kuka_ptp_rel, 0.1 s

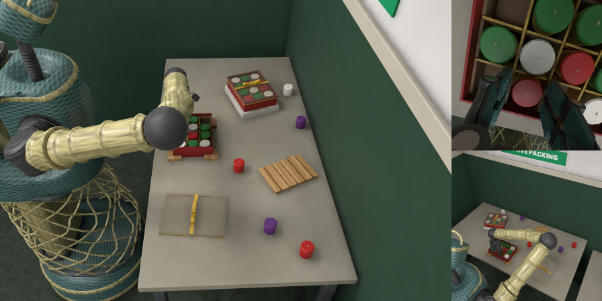R joints 115 16 73 122 -74 -70 -84, 500 124 60, 1 0 -100, 6 -100 1, 51. Torso joints 511. Base. Camera 698 -1057 1098, -1 71 -71, 100 2 1

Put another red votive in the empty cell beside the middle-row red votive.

PTP_REL {A1 0.53, A2 0.16, A3 0.37, A4 -0.09, A5 0.74, A6 -0.31, A7 -0.32}
